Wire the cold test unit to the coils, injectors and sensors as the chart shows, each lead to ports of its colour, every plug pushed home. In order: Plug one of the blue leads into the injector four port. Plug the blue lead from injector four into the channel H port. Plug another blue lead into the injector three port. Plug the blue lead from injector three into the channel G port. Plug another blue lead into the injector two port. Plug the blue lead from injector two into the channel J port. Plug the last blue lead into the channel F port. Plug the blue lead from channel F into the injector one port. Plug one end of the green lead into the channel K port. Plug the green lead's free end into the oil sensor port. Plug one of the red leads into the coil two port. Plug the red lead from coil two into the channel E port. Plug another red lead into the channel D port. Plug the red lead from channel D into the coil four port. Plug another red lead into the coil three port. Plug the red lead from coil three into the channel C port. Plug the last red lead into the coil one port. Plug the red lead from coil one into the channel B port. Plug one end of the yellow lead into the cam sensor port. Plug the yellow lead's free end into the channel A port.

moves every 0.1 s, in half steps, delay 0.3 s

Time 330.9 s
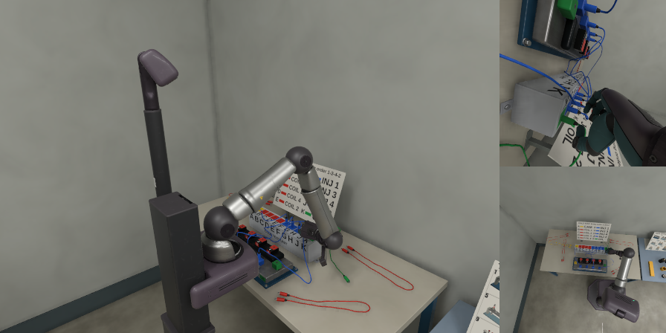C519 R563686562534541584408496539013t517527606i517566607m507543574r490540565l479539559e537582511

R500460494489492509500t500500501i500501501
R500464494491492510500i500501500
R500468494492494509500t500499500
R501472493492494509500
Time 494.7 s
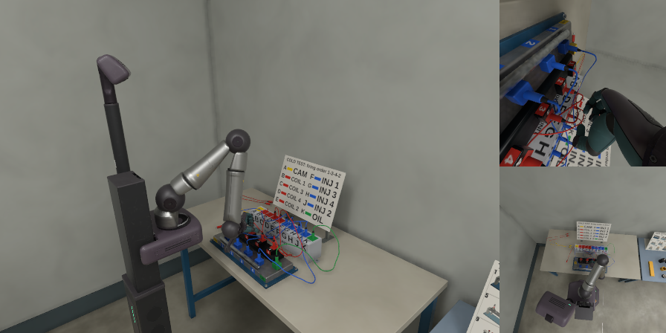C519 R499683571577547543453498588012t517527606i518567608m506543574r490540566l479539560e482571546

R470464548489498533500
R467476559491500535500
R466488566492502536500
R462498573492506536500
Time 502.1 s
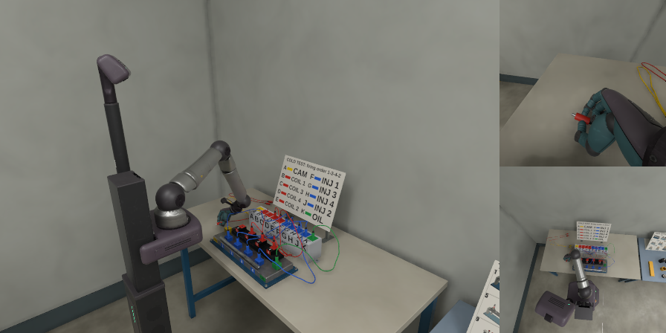C519 R446719644455587480459500591001t518535606i518558608m506543565r491541558l479540552e459596601

hold
Ri502491495m500501500r500501499
hold
hold
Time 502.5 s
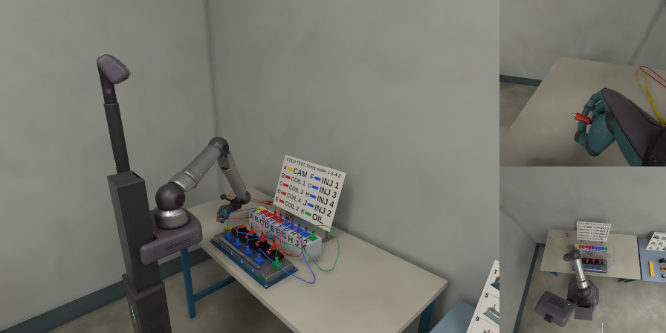C519 R446715644455587479459500591002t518534606i518558608m506544563r490542557l478541551e458593601

R499496499
R500492500503502500500
R499488501
R500482503504502498500
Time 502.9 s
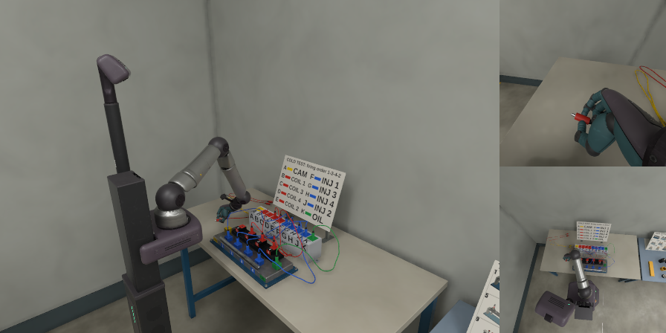C519 R446715644455587479459500591002t518534606i519558608m506545563r490542556l478541551e458593601

R500476506506502500500
R500470508507502498500
R502466510507504498500
R501460511508504497500
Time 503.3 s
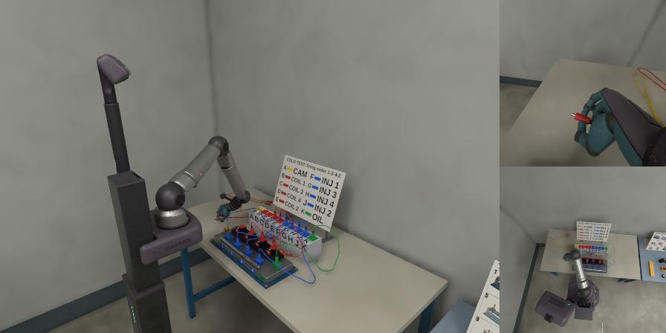C519 R446713645455587482460499592002t518534606i519558608m506545563r490542556l478541551e458591600

R501454514508504497500
R501450517510504495500
R500444518511506497500
R501438520512506495500
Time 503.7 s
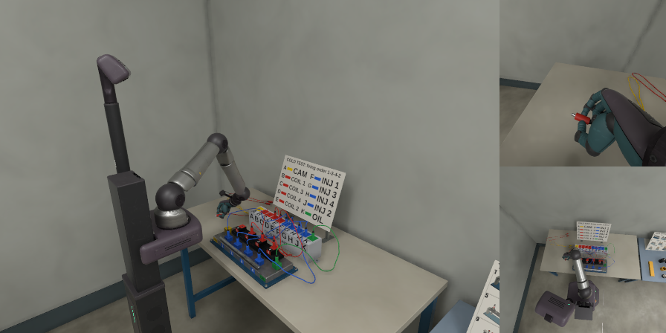C519 R447707647456589486462496592002t518534606i519558608m506545563r490542556l478541551e457586598

R501432523514506494500
R501426523515506492500
R501422525515508492500
R500420527515508492500
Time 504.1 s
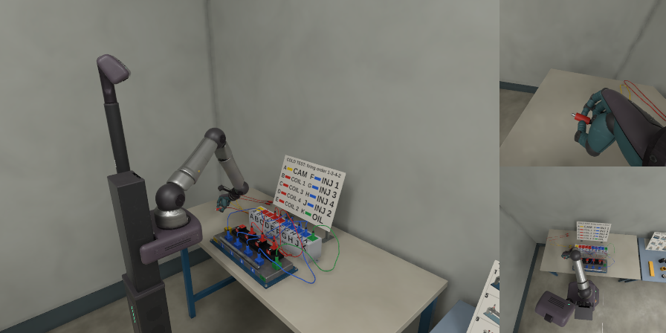C519 R447698651458590493465491593002t518534606i519558608m506545563r490542556l478541551e455579595

R502418528516508491500
R502416528515508489500
R502416528515510489500
R500416527513510488500
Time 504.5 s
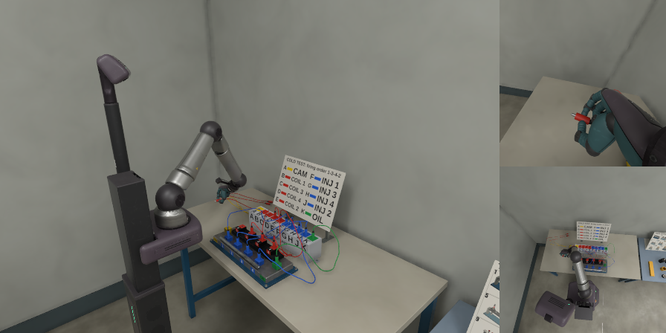C519 R447686656462593503468484594002t518534606i519558608m506545563r490542556l478541551e451570590

R499416528515510486500
R499416528515508486500
R499416528515508486500
R502416528515510486500t502506498i502491494r500501500l500500499
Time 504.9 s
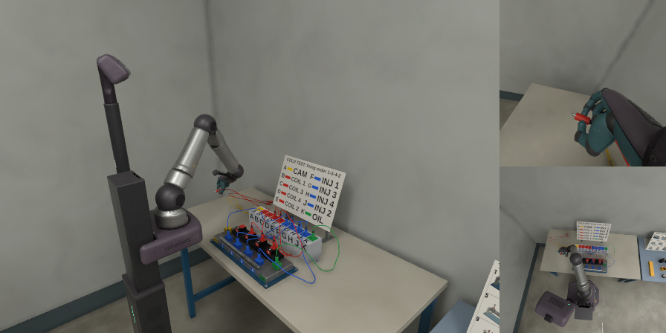C519 R448674661468594511472480594002t518534606i519558608m506545563r490542556l478541551e448564585

R502418528513510485500
R500420527513510485500
R503424524512510484500
R505428521512510484500
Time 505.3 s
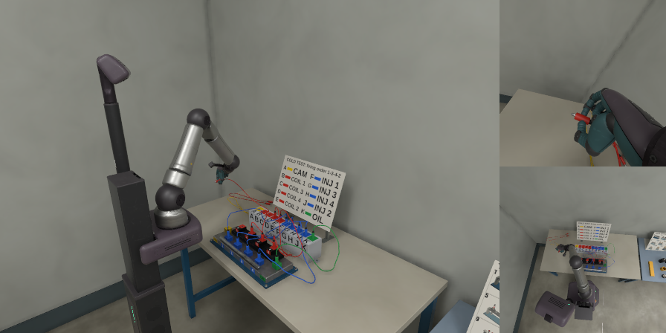C519 R448660667477595521475474593002t519534606i520557607m506545563r490543556l478542551e440555578

R508436518513508482500
R509444516513508482500
R512454511513508479500
R514464505513508479500
